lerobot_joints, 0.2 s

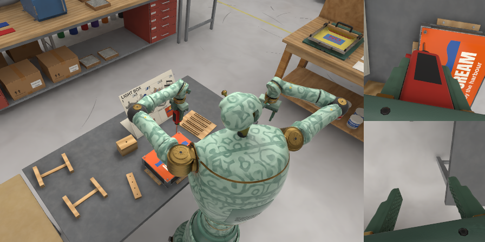R joints 131 76 -115 134 -113 111 -114, 321 -312 310, -1 1 -100, 72 69 0, 66. L joints 95 29 -93 92 -123 107 -37, 492 125 231, -2 1 -100, -91 -42 1, 42. Torso joints 393. Base. Camera -502 430 1305, 65 -22 -73, -26 -96 5
{"right_j1.pos": 131.2, "right_j2.pos": 75.7, "right_j3.pos": -115.4, "right_j4.pos": 134.0, "right_j5.pos": -112.5, "right_j6.pos": 111.5, "right_j7.pos": -113.6, "right_grip.pos": 60, "left_j1.pos": 95.0, "left_j2.pos": 28.7, "left_j3.pos": -92.9, "left_j4.pos": 91.6, "left_j5.pos": -123.3, "left_j6.pos": 106.9, "left_j7.pos": -36.5, "left_grip.pos": 38, "t1.pos": 393.1, "forward.pos": 0.0, "left.pos": 0.0, "turn_left.pos": 0.0}

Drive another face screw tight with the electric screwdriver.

{"right_j1.pos": 131.2, "right_j2.pos": 75.6, "right_j3.pos": -115.3, "right_j4.pos": 134.2, "right_j5.pos": -112.4, "right_j6.pos": 111.4, "right_j7.pos": -113.4, "right_grip.pos": 60, "left_j1.pos": 95.0, "left_j2.pos": 27.1, "left_j3.pos": -92.7, "left_j4.pos": 89.9, "left_j5.pos": -123.4, "left_j6.pos": 106.5, "left_j7.pos": -36.4, "left_grip.pos": 29, "t1.pos": 393.2, "forward.pos": 0.0, "left.pos": 0.1, "turn_left.pos": 0.0}
